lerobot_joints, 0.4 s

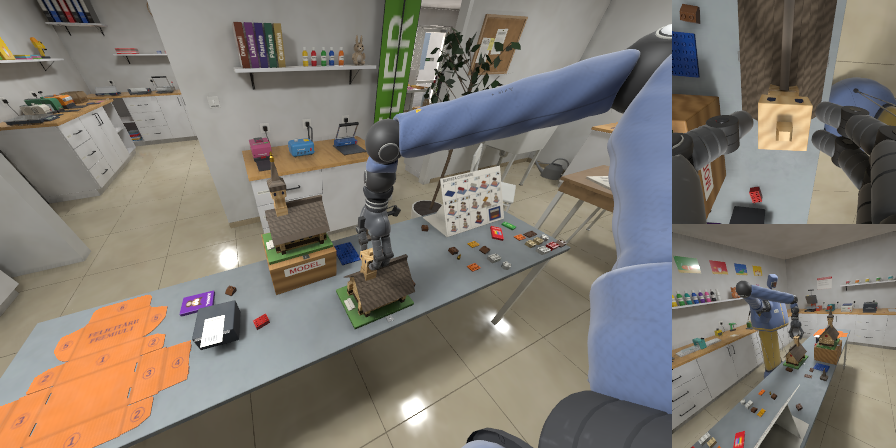R joints 122 45 -122 127 -71 14 -22, 609 -244 256, -2 0 -100, -99 -17 2, 59, tips 0 -42 176, 15 40 178, -15 40 178. Torso joints 674. Base. Camera 141 -26 764, 77 -18 -61, -23 -97 0
{"j1.pos": 122.0, "j2.pos": 45.4, "j3.pos": -121.7, "j4.pos": 126.8, "j5.pos": -70.9, "j6.pos": 13.6, "j7.pos": -22.3, "grip.pos": 39, "thumb_x.pos": 0.0, "thumb_y.pos": -41.6, "thumb_z.pos": 176.0, "index_x.pos": 15.2, "index_y.pos": 39.5, "index_z.pos": 177.9, "middle_x.pos": -15.2, "middle_y.pos": 39.8, "middle_z.pos": 177.9, "t1.pos": 674.2, "forward.pos": 0.0, "left.pos": 0.0, "turn_left.pos": 0.0}

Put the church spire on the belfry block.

{"j1.pos": 124.8, "j2.pos": 45.6, "j3.pos": -119.9, "j4.pos": 125.3, "j5.pos": -73.5, "j6.pos": 17.8, "j7.pos": -23.9, "grip.pos": 44, "thumb_x.pos": 0.0, "thumb_y.pos": -45.6, "thumb_z.pos": 176.0, "index_x.pos": 15.2, "index_y.pos": 43.5, "index_z.pos": 177.9, "middle_x.pos": -15.2, "middle_y.pos": 43.8, "middle_z.pos": 177.9, "t1.pos": 674.2, "forward.pos": 0.0, "left.pos": 0.0, "turn_left.pos": 0.0}
